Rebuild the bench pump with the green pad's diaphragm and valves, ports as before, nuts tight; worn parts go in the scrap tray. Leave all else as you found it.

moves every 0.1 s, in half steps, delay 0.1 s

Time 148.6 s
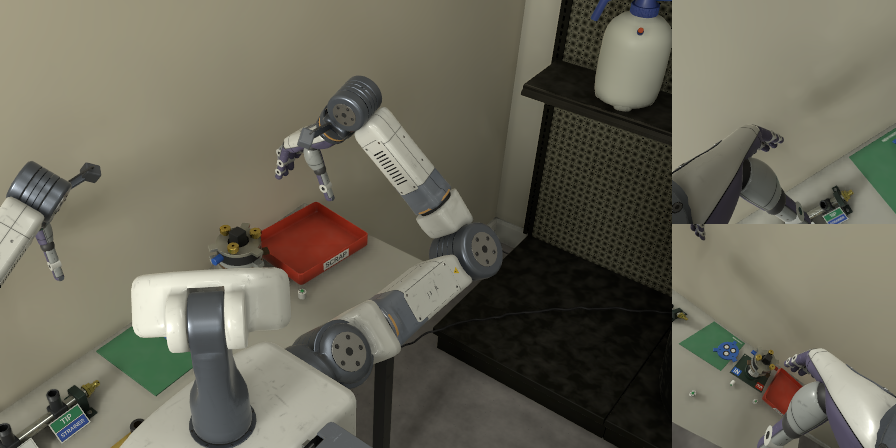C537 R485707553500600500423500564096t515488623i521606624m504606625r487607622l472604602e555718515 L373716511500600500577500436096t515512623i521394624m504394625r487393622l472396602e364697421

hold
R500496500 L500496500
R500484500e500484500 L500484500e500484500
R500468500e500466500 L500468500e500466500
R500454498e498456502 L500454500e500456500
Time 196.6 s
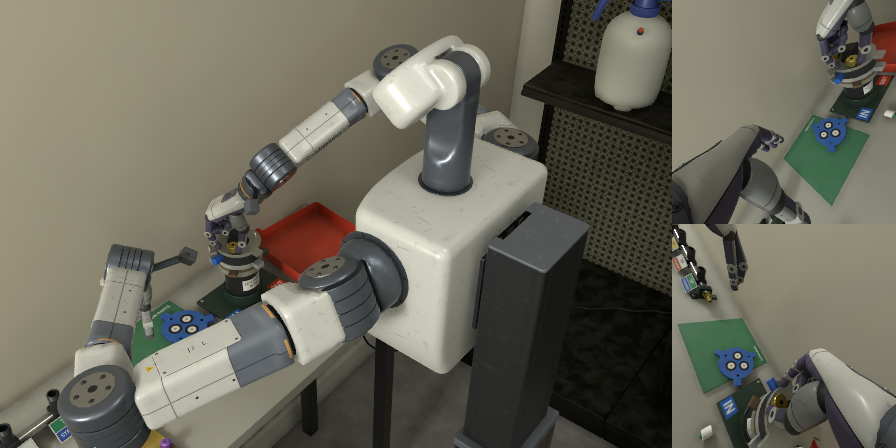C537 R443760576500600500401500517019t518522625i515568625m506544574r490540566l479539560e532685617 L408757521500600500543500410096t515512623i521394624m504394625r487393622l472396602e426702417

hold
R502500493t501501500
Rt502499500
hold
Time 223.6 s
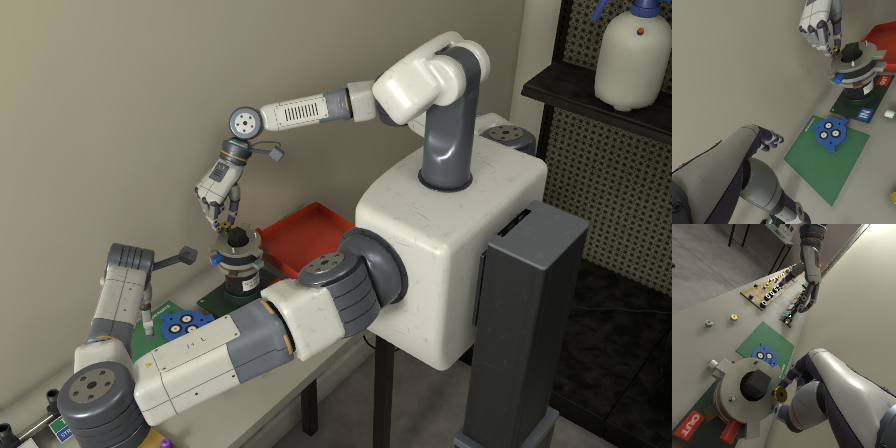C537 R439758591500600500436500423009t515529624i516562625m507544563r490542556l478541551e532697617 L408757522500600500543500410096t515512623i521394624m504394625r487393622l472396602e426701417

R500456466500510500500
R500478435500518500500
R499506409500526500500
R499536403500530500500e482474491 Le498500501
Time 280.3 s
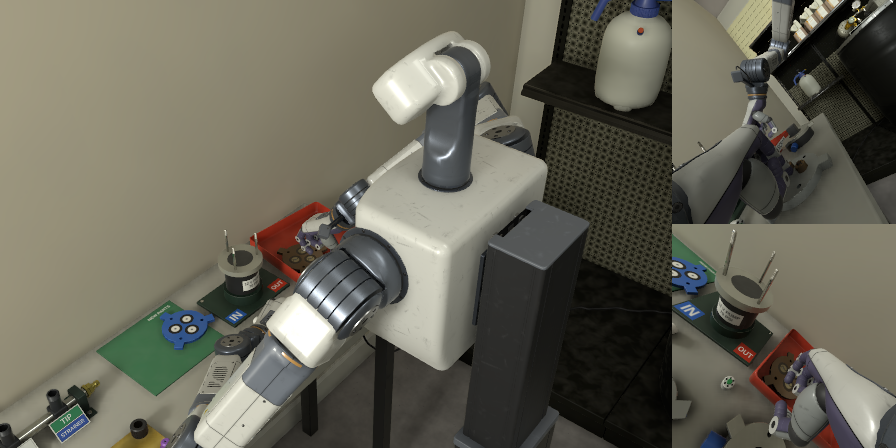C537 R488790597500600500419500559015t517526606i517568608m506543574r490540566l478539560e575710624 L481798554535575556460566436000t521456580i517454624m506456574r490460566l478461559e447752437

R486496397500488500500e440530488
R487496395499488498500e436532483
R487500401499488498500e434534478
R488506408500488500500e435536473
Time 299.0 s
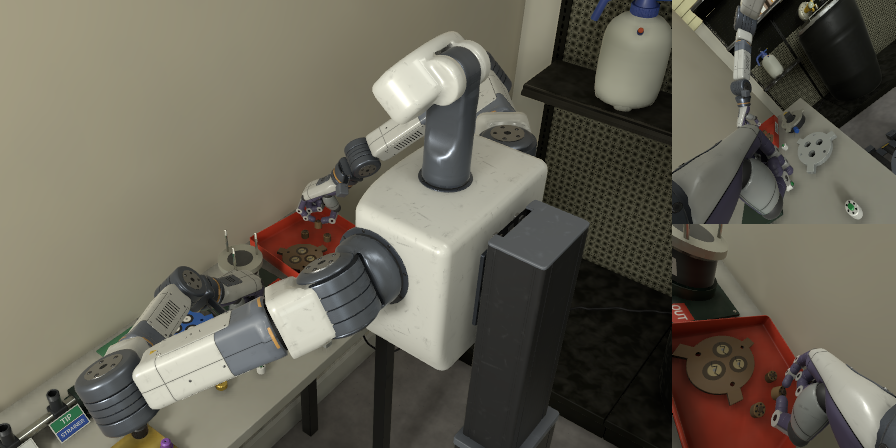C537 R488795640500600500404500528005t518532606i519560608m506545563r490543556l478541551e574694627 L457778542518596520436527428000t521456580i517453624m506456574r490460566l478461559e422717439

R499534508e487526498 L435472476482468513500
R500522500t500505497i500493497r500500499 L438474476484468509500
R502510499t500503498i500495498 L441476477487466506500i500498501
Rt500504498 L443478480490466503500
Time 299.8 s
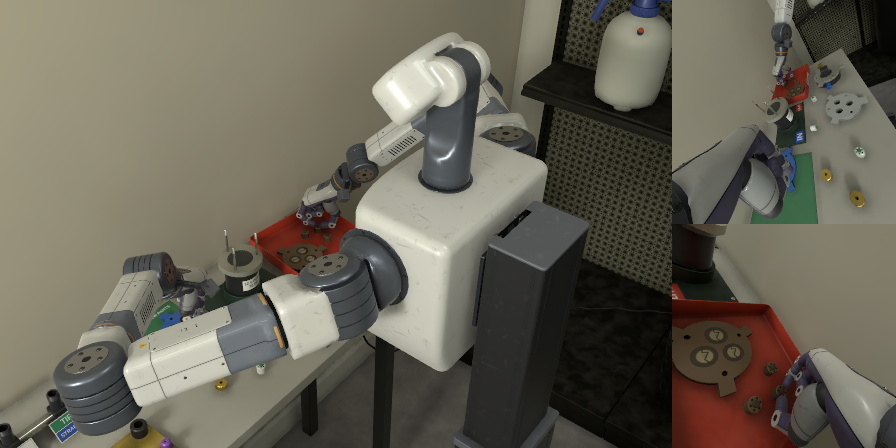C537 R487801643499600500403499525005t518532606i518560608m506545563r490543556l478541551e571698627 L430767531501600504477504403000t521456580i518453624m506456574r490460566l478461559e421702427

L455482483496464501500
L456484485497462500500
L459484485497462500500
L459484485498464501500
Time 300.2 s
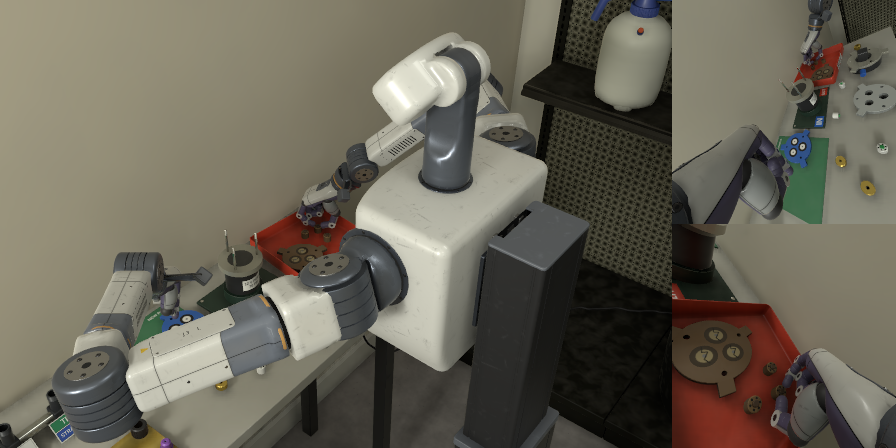C537 R487801643499600500403499525005t518532606i519560608m506545563r490543556l478541551e571698627 L420763527500600501504501400000t521456580i518454624m506456574r490460566l478461559e423699422

L460484487498464501500
L466488487500466500500
L470490489500470500500
L478492493500478500500e500488497
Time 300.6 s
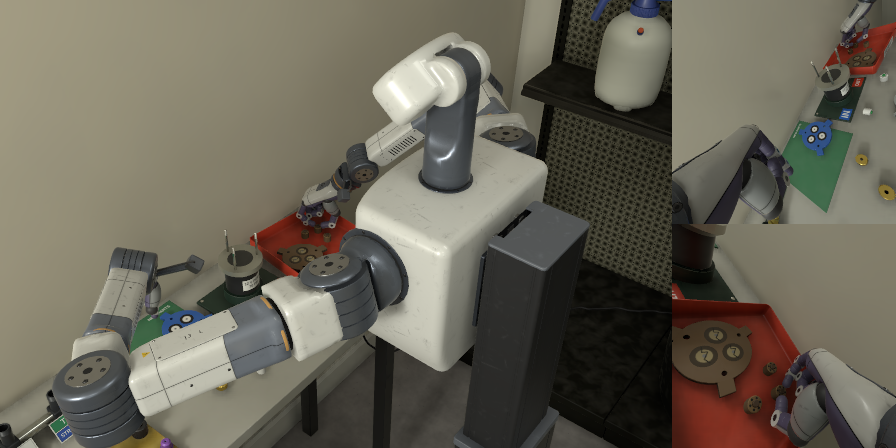C537 R487801643499600500403499525005t518532606i519560608m506545563r490543556l478541551e571698627 L412760524500600500531500405000t521456580i518454624m506456574r490460566l478461559e424698419

L483494496500484500500e500492500
L490496498500490500500
hold
hold
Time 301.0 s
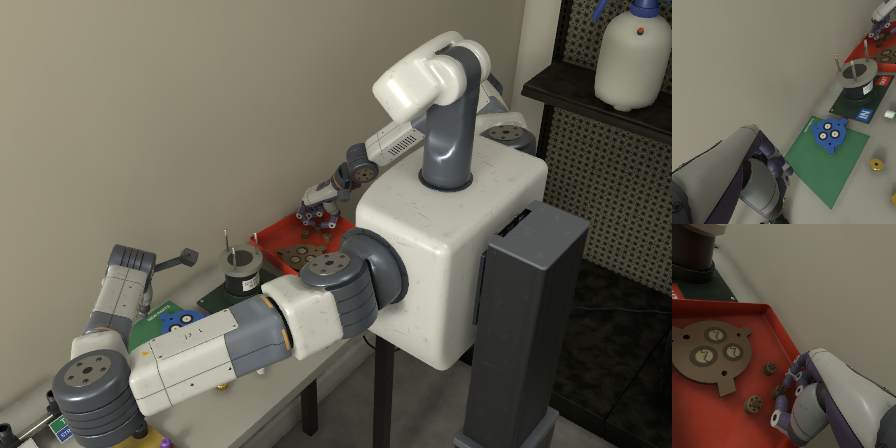C537 R487801643499600500403499525005t518532606i519560608m506545563r490543556l478541551e571698627 L408758523500600501543501410000t521456580i518454624m506456574r490460566l478461559e424697419

hold
Lt500500503i499494502
Lt499503520i498479505
Lt497521540i497459504
Lt495545539i498451499
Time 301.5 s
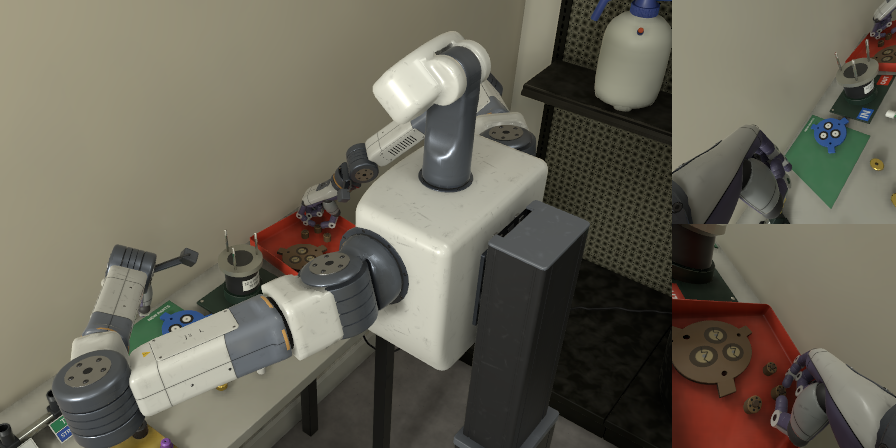C537 R487801643499600500403499525005t518532606i519560608m506545563r490543556l478541551e571698627 L408758522500600501543501410000t520457593i516441627m506456574r490460566l478461559e424697419

Lt496549522i500461495l501500500
Lt498537504
hold
hold
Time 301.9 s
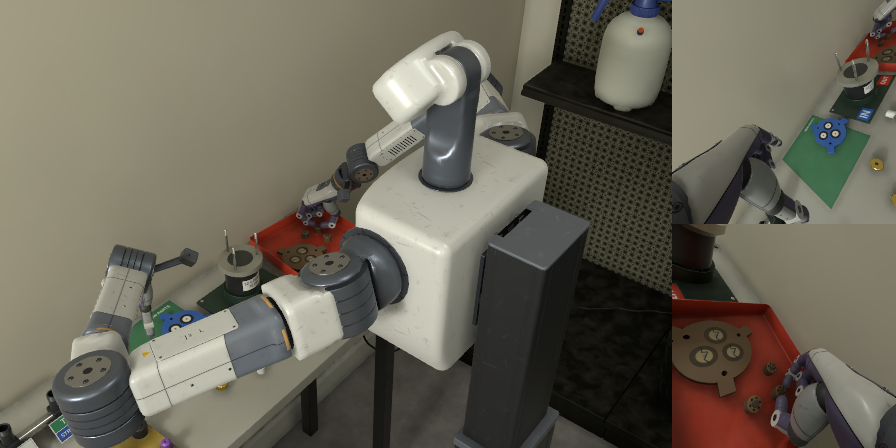C537 R487801643499600500403499525005t518532606i519560608m506545563r490543556l478541551e571698627 L408758523500600501543501410067t516509624i515397625m506456574r490460566l478461559e424697419

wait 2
Ri501492497 L501502502498502501500t499500500i500501500
Rt500504498i500496499 L511508509497508505500t500489501i500512501
R503506500t500499500i500501500e507510499 L521512519496514508500i500512501
R503504500t500497500i500502500e514512498 L532520528495524512500t500488500i500510499
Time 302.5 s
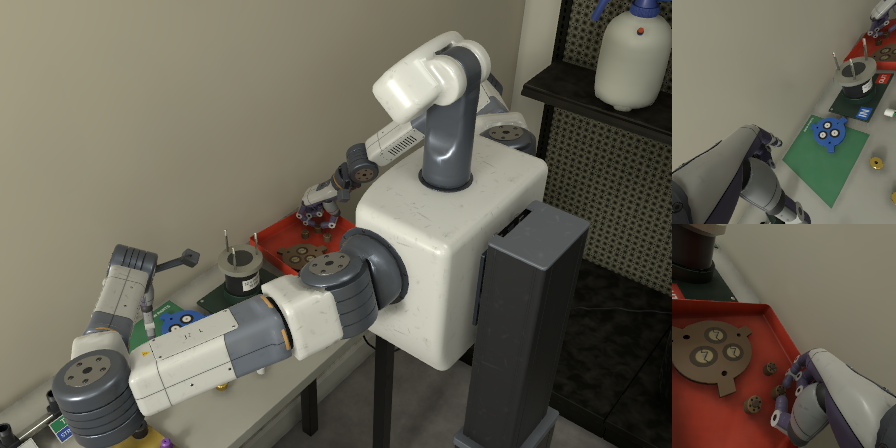C537 R487801643499600500403499525005t518532606i519560608m506545563r490543556l478541551e571698627 L409759523498600500541500409066t515509624i515401626m506456574r490460566l479461559e424697419

R503500500t500495501i500505500e510510499 L540526534493530516500t500491496i500509489
R500486500t499493501i499508500m500499503r500498502l501499502e513502500 L545528538496532520500t499489489i500511483
R500470497t499496500i499506500m500499506r500499504l501498503e526500499 L547526536497532521500t501487483i501510484
R503450495i499503500m500500507r500498507l501498505e530486501 L547526536497534521500t500489486i501510492
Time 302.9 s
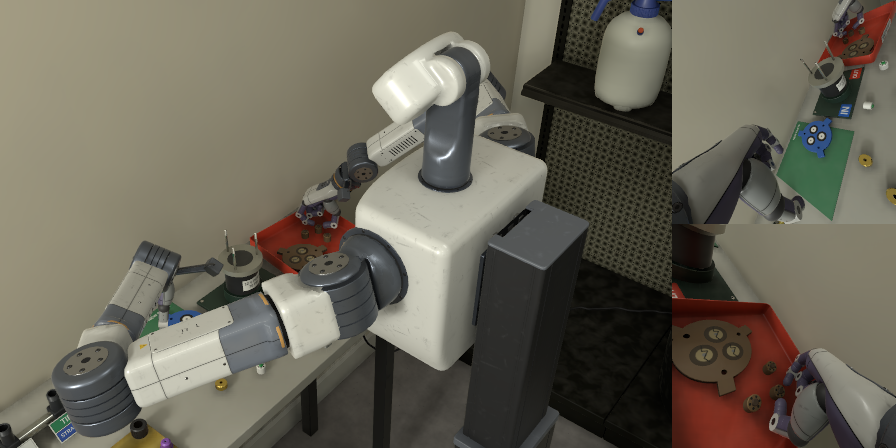C537 R488800643500600500403500525013t518527607i518565608m506544563r490543556l478541552e573700627 L417764530486599497522500402041t515493620i515418616m506456574r490460566l479461559e421701426

R510440494t500501499m500500506l500500504 L545528535498534520500t501487492i501510498
R517426489m500500505r500500504l500500502 L545528535500532518500t500497498i500500499
R524416482m500500504r500500502l500500502 L545528535501532520500t501495499i501503499m500501499r500500498l500500499
R532408478r500500502 L546526532502532521500t500498500i500503500m500501500r500500499l501500500
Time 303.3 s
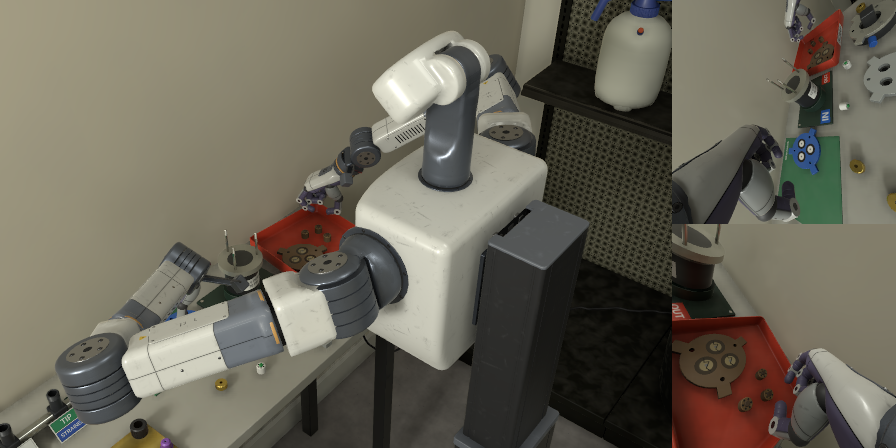C537 R490788642500600500403500525015t517526606i517568608m506544572r490541563l478540557e582695627 L426770538471596501497500400022t516479607i517429608m506456574r490460566l479461559e419705435

R537404476l501500502 L546528532504532520500r500500501l500500501
R535408476r500500502 L546528532506534519500t500497500r500500501e499520535
R530422480r500499501l501500501e550476484 L543528532506534519500t500498499i500502499l501500500
R521442485l500500501 L543528535507532520500t501498500i500500499l501500500
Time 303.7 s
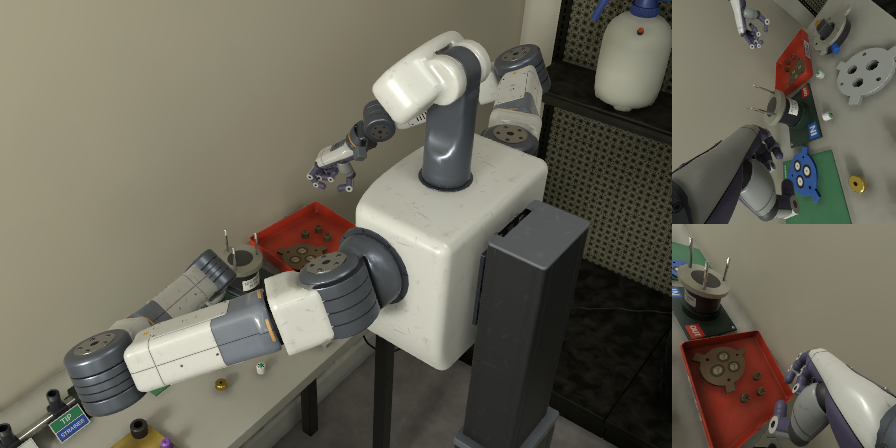C537 R497768637500600500403500525015t517526606i517568608m506544574r490541565l479539559e597688624 L435776545459590512473500404017t516477607i517431608m506457574r490460566l478461560e419710442

R513464491 L543530535508532519500t500499499i500503499m500500499r500500499l500500499
R506484495 L543530532509534516500t501500500i500499500m500499500r500499500l500501500
L541528530511534517500i500499501r500499500l500500501
L541530530513532515500t500501501m500500501r500500501l500500501
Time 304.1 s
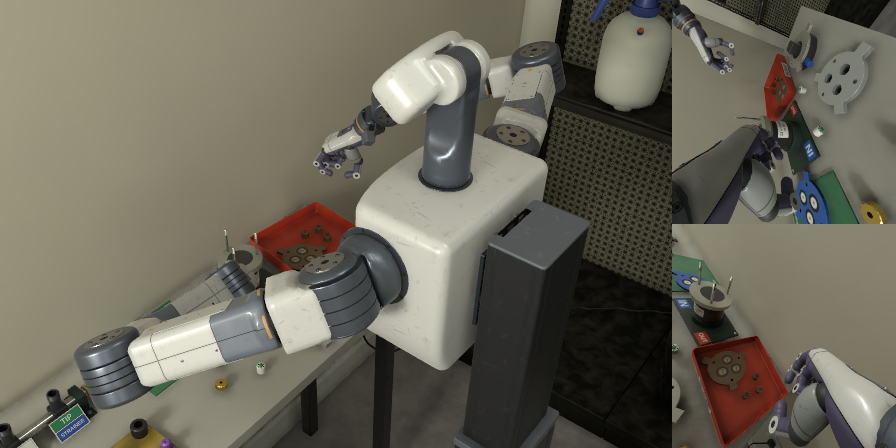C537 R501759634500600500403500525015t517526606i517568608m506544574r490540566l479539559e603686622 L444781553451583528450500414015t517474606i517433607m506457574r490460566l479461559e420716449

L541532530513532515500
L536540527512528514500
L529548522509522511500r500500499
L517544514507514505500l501500499
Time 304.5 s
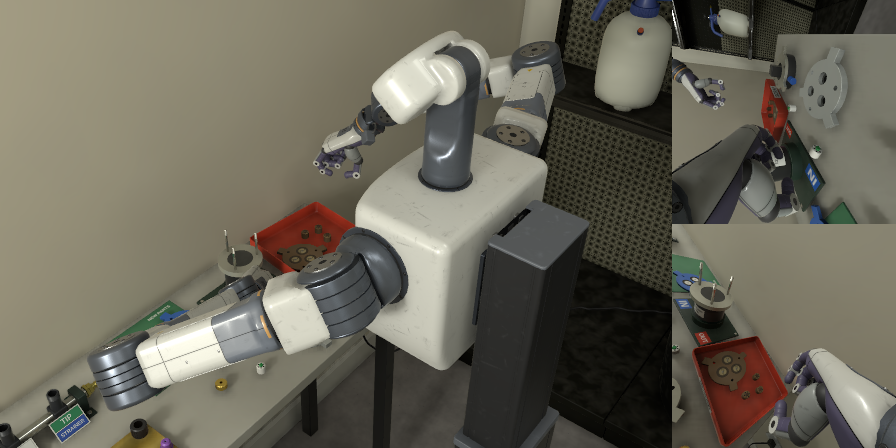C537 R501759634500600500403500525015t517526606i517568608m506544574r490540566l479539559e603686622 L453788560451573547431500427016t517475607i517431608m506457574r490460567l478461560e423723454

L507536505
L502520499500502500500
L500506500
hold
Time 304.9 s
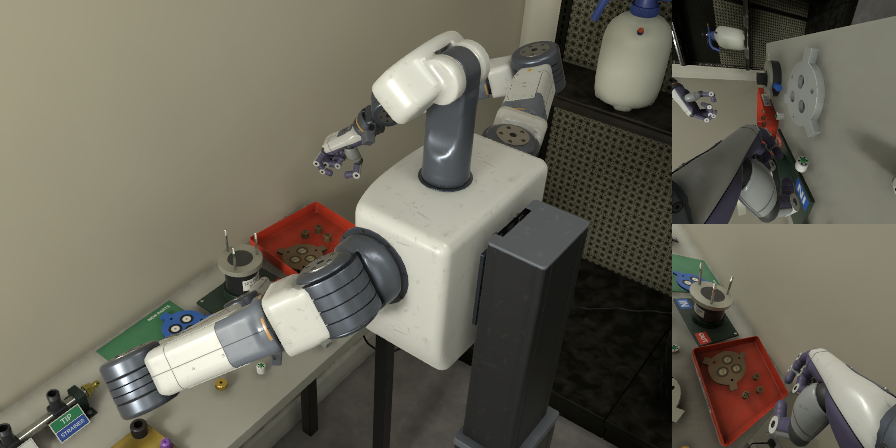C537 R501759634500600500403500525015t517526606i517568608m506544574r490540566l479539559e603686622 L455796562452571552426500432016t517475607i517431608m506457575r490460566l479461559e425729455

hold
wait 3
L500504500500496500500
L500510500500492500500
L501514502500490500500
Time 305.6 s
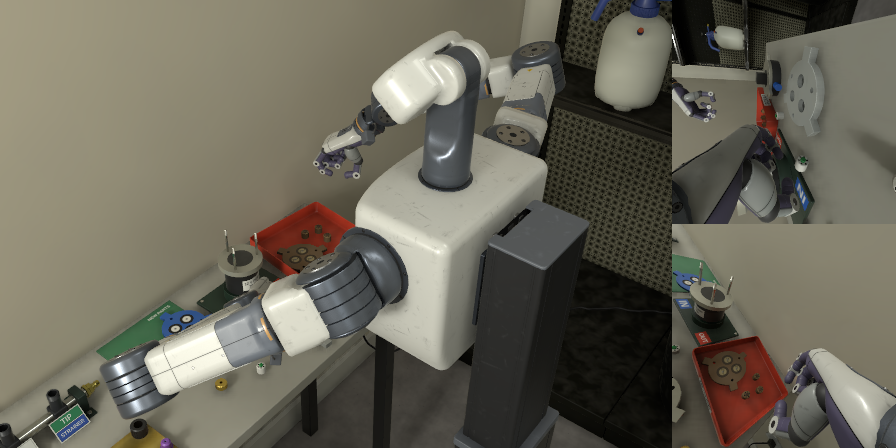C537 R501759634500600500403500525015t517526606i517568608m506544574r490540566l479539559e602686622 L455796563452571551427500431016t517475607i517431608m506457575r490460566l479461559e425729455

L501514502501488502500
L501518502500490500500
L501520502500492500500
L501520502
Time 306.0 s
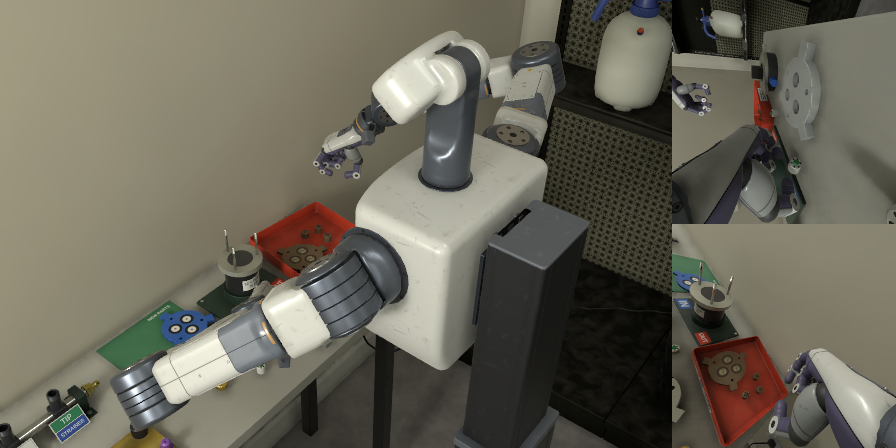C537 R501759634500600500403500525015t517526606i517568608m506544574r490540566l479539559e602686622 L455800563448571547433500426016t517475607i517431608m506457575r490460566l479461559e429734454

L500520500
L500512500
hold
L500500500
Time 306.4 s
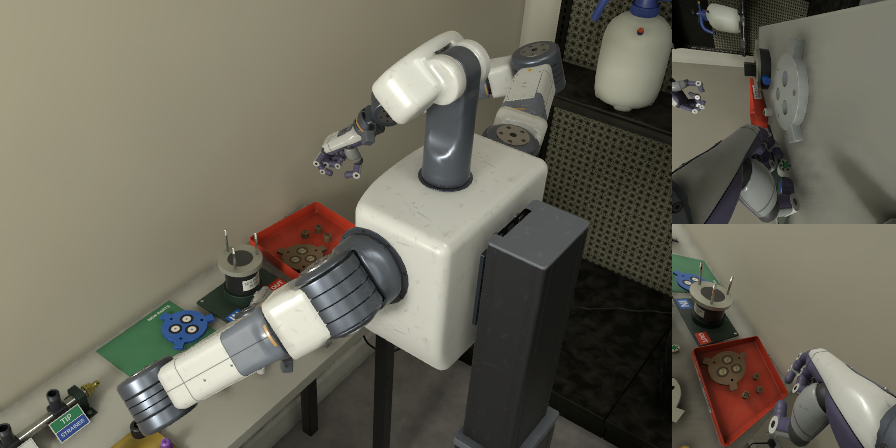C537 R501759634500600500403500525015t517526606i517568608m506544574r490540566l479539559e602686622 L455803563447571546434500425016t517475607i517431608m506457575r490460566l479461559e431737454

hold
Lt500495500i500505500
hold
Li500505500
Li501505500
Lt501499500i501505500
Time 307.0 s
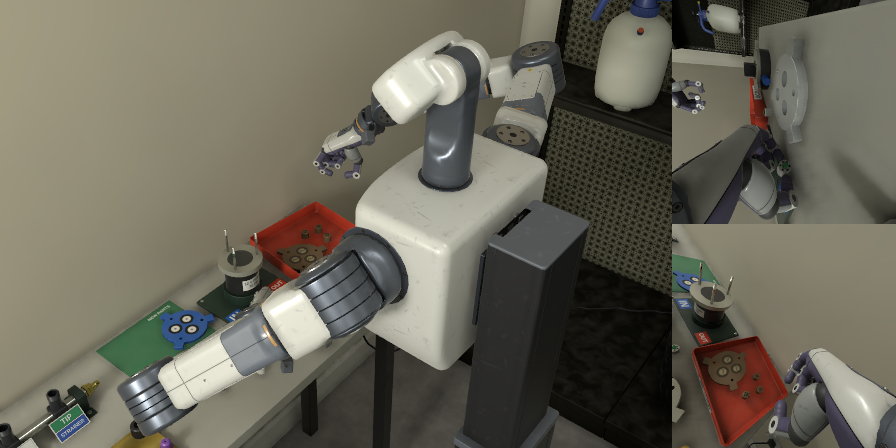C537 R501759634500600500403500525015t517526606i517568608m506544574r490540566l479539559e602686622 L455803563447571546434500425010t517471607i517436608m506457574r490460566l479461559e431737454

Lt501498500i501505500
Lt500500499i500501499
Lt500498498i500503498m500500499
Lt500496497i501505497m500500497r500500497l500500498
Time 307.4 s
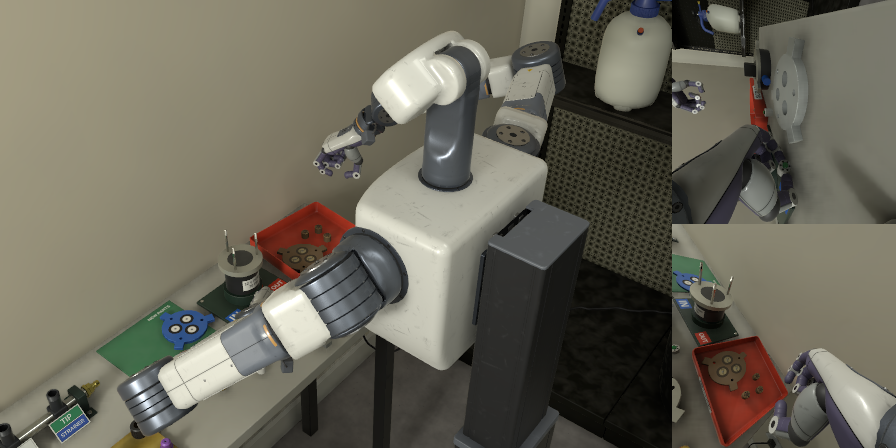C537 R501759634500600500403500525015t517526606i517568608m506544574r490540566l479539559e602686622 L455803563447571546434500425007t518470607i518439608m506457574r490460566l479461559e431737454

Lt500494497i501506497
Lt500495498m500500497r500500497l501500497
Lt500494498i501508496m500500497r500500497
Lm500500497l501499497
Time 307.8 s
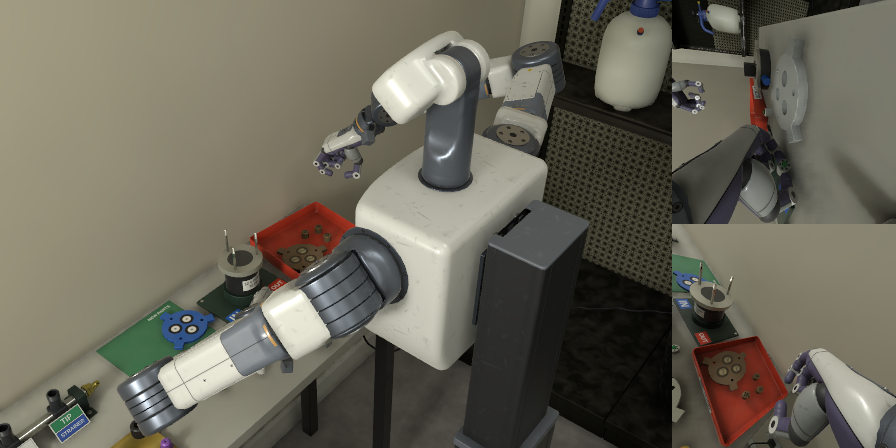C537 R501759634500600500403500525015t517526606i517568608m506544574r490540566l479539559e602686622 L455803563447571546434500425006t518469606i518439608m506457571r490460563l479461557e431737454

Lm500500497r500500497
hold
L500498500m500500497r500499497l500500498
L500484500e490488503
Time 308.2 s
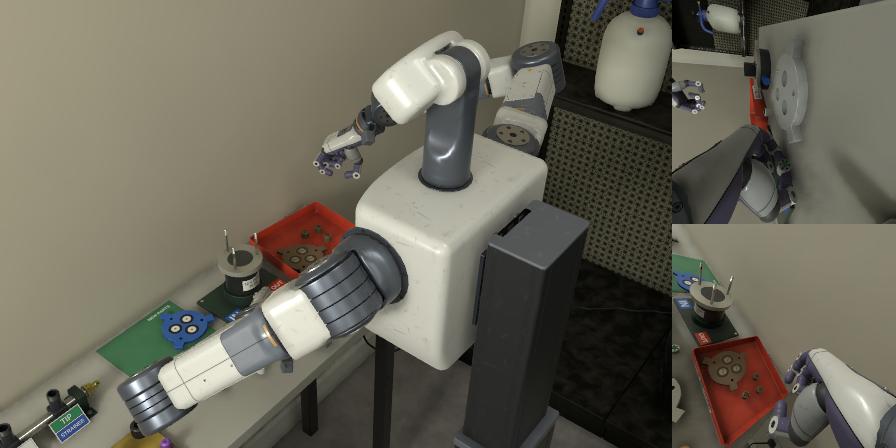C537 R501759634500600500403500525015t517526606i517568608m506544574r490540566l479539559e602686622 L455803563447571546434500425005t518468606i518439608m506457567r490460560l479460554e431737454

L500468500m500500497r500499498l500500498e483478504
L500456500497498497500e481470506
L499454498495494494500i502509496m500499498r499499498l500499499e480468507
L499464496490488488500
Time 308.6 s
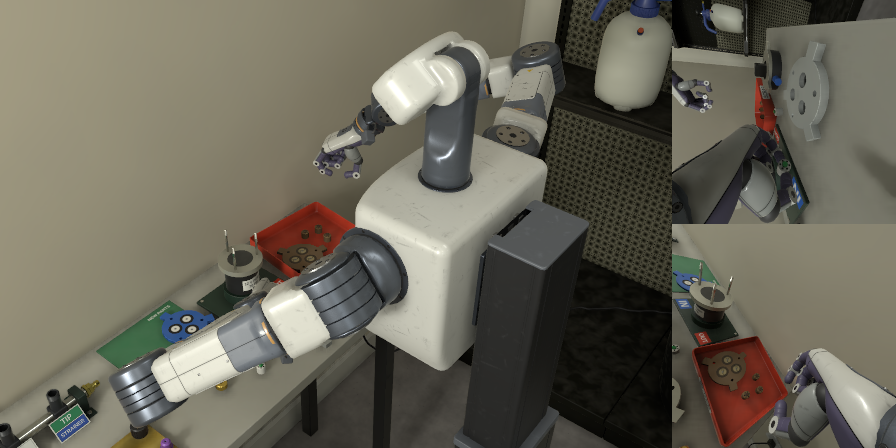C537 R501759634500600500403500525015t517526606i517568608m506544574r490540566l479539559e603686622 L455796563447572545435500424005t518468606i518439608m506457564r490459557l479460552e428733455

L499480493484482482500
L499490493483480477500m500499499r500498499l500499499
L498498491485478476500
L498500491485478476500
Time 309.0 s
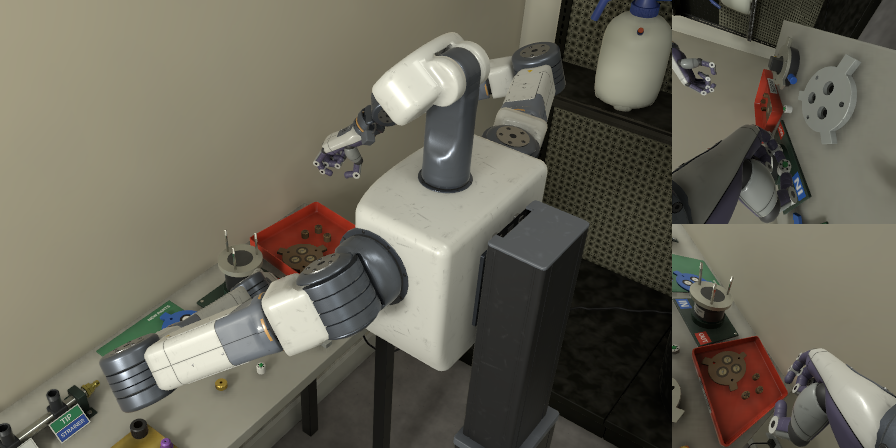C537 R501759634500600500403500525015t517526606i517568608m506544574r490540566l479539559e603686622 L455793561453583530445500416006t518468606i519439608m506455563r490457556l478459551e425728458

L498500491485478473500
L497500490487478472500
L495502488488478473500
L497502490488478473500
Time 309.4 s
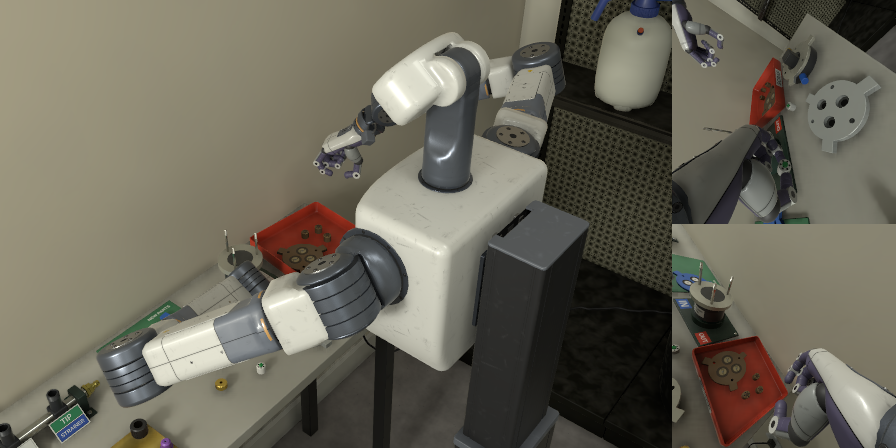C537 R501759634500600500403500525015t517526606i517568608m506544574r490540566l479539559e603686622 L455793558467593515460500408006t518468607i519439608m506455562r490457556l478458551e424726458

L497502490490478472500
L497502490491478471500e496490493
L495502488493478470500e497490490
L494502490494478471500e497494487
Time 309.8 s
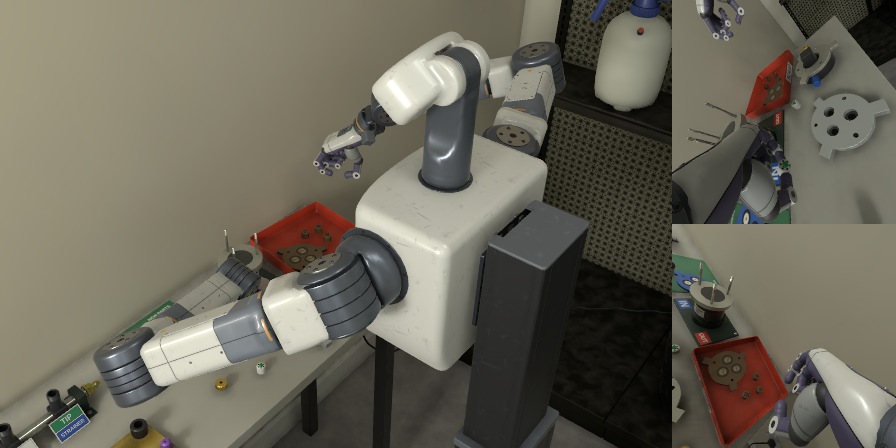C537 R501759634500600500403500525015t517526606i517568608m506544574r490540566l479539559e603686622 L455794555486599503476500403006t518468607i519439608m506455562r490457556l478458551e423724457

L495504488495478473500
L495502488497478471500
L494502487498478470500
L494504487498478470500
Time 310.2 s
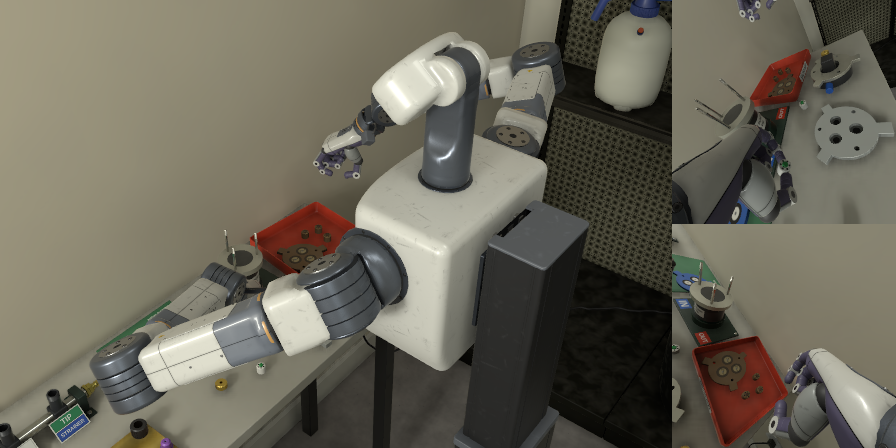C537 R501759634500600500403500525015t517526606i517568608m506544574r490540566l479539559e603686622 L455794552508600500492500400006t518468607i519439608m506455562r490457556l478458551e423724454

L497506484498478470500
L496506485501480470500
L497508487502480472500
L497516487502482475500
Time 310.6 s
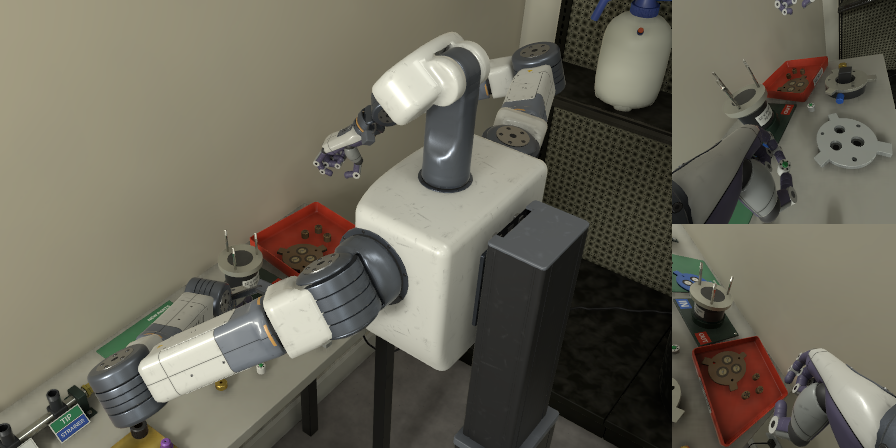C537 R501759634500600500403500525015t517526606i517568608m506544574r490540566l479539559e603686622 L455795549530595503508500400006t518468607i519439608m506455562r490457556l478458551e423724448

L497526490503484479500
L498534494502490487500
L500532497
L502528499
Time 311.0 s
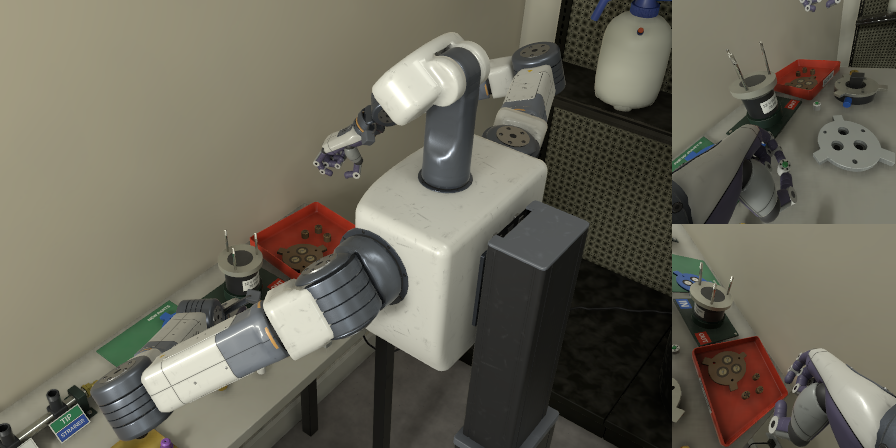C537 R501759634500600500403500525015t517526606i517568608m506544574r490540566l479539559e603686622 L455801548541591508518500402006t518468607i519439608m506455562r490457556l478458551e425727444

L500524500500500500500
hold
L500504500
hold
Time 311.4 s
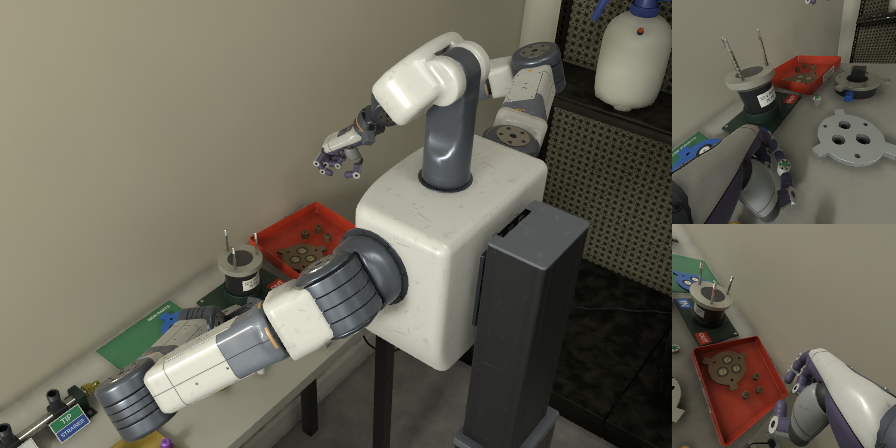C537 R501759634500600500403500525015t517526606i517568608m506544574r490540566l479539559e603686622 L455804548542591508518500402006t518468606i519439608m506455562r490457556l478458551e426729445

hold
Lt500497499i501505498
L500500500t499500500i500501500
Lt500502500i500498500
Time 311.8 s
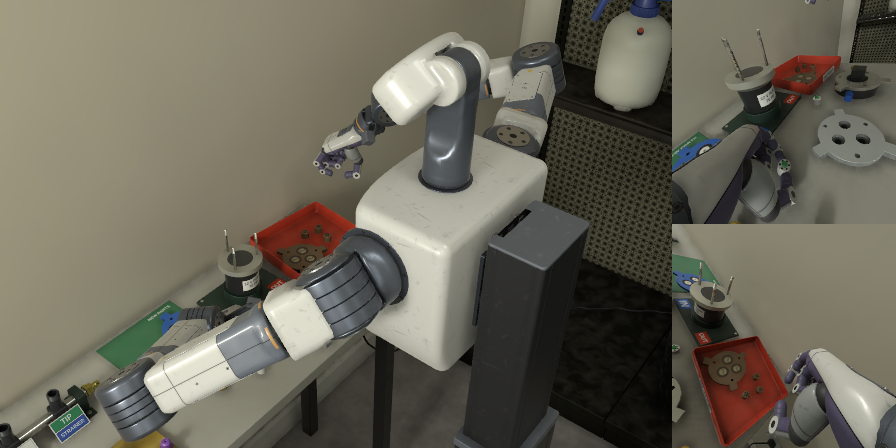C537 R501759634500600500403500525015t517526606i517568608m506544574r490540566l479539559e603686622 L455805548541591508518500402006t518468606i519439608m506455562r490457556l478458551e426729445

L500498500t500505501i499496500
Lt500508501i499491499m500501503r500501502l500501501
L500494500t499506500m500501506r500504504l501502505
L500484500t499502499i499496499r500501505l500501504
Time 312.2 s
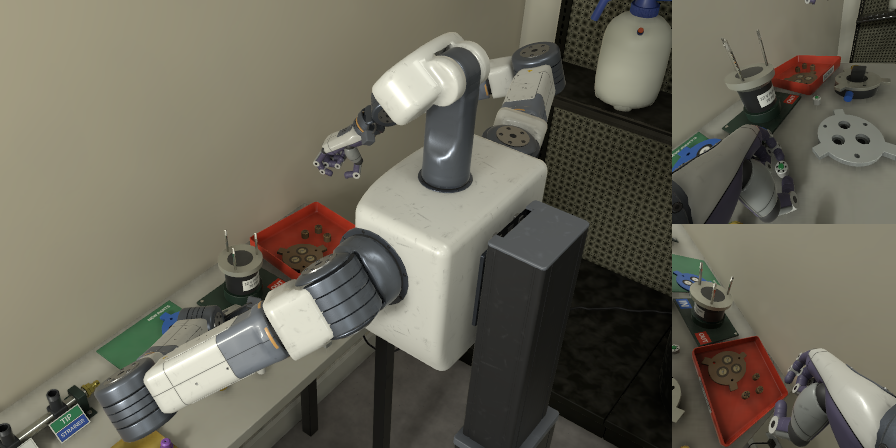C537 R501759634500600500403500525015t517526606i517568608m506544574r490540566l479539559e603686622 L455804548541591507518500402016t518475607i518433608m506456564r490457557l478459551e426729445

L500474500i499500500m500500506r500501503l501502504
L500464500500498500500m500500506r500499504l501501504
L500458500498496501500r500500504l501501504e492480491
L502456499498490507500m500500503l500499503
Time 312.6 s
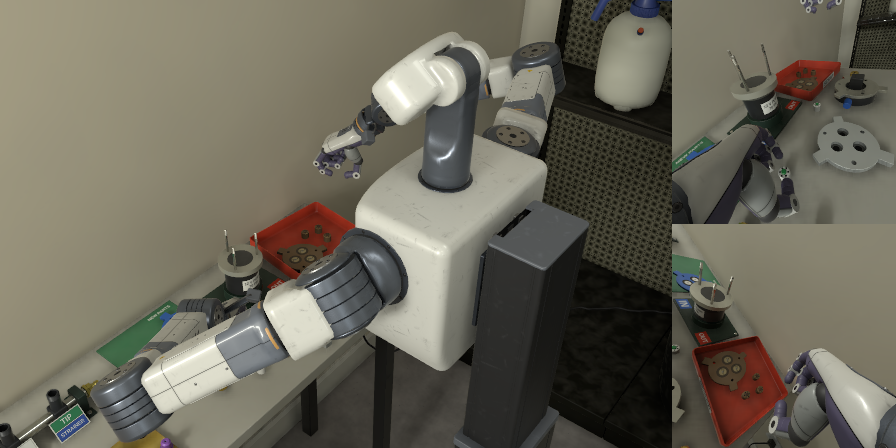C537 R501759634500600500403500525015t517526606i517568608m506544574r490540566l479539559e603686622 L455798548541591508519500402017t517476606i517431608m506456572r490459562l479461557e425727444

L503462497498484513500r500500502l500500502
L503476497494478515500l500500501
L500486500494472518500r500501501
L501492502493470519500r500501501
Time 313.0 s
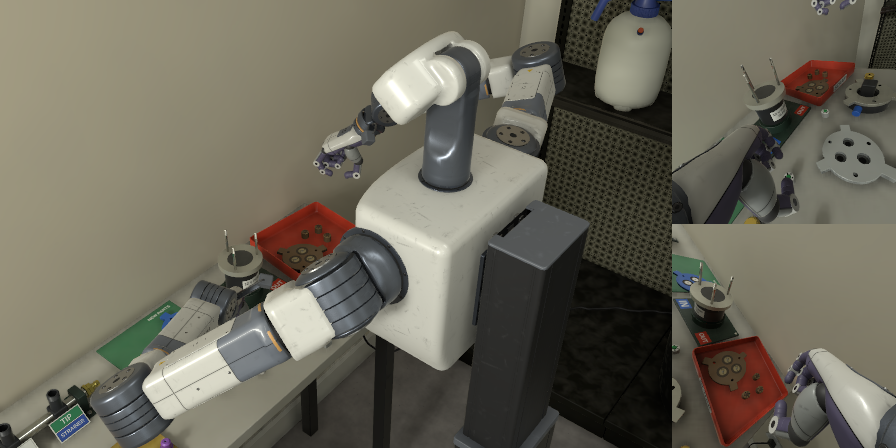C537 R501759634500600500403500525015t517526606i517568608m506544574r490540566l479539559e603686622 L455791547531595510532499405017t517475606i517431608m506456574r490459565l478461560e426727441

L501494502491470521500
L501494502490470519500
L502494499490470519500
L500494500487472519500
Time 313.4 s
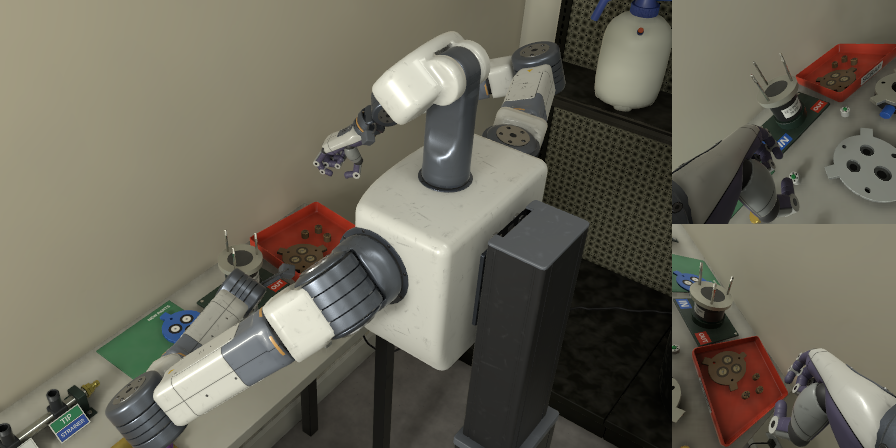C537 R501759634500600500403500525015t517526606i517568608m506544574r490540566l479539559e603686622 L454790547515598509553500415017t517475606i517431608m506456574r490460566l478461560e430734443

L501498502486472517500e509522548
L501510502489474515500
L501522502492480512500
L500530500492488506500
